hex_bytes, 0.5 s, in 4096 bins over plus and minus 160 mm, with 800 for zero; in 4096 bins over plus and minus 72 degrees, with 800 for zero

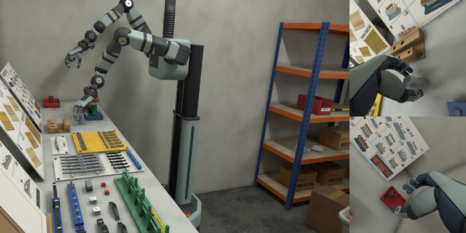R -572 217 1748, -1 100 -1, -91 -1 -42, 38, tips 13 14 104, 20 65 106, 5 65 105, -8 34 56. L -438 435 1450, 0 100 0, 52 0 85, 39, tips 13 -13 105, 20 -65 105, 5 -65 106, -8 -34 56. Base. Camera 470, 2 26 97, 100 -8 0

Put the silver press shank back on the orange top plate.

80080080080080080086F800800800800800800800800800800800800800800800800800800B707FC79780180086B8017FF882801800800800800800800
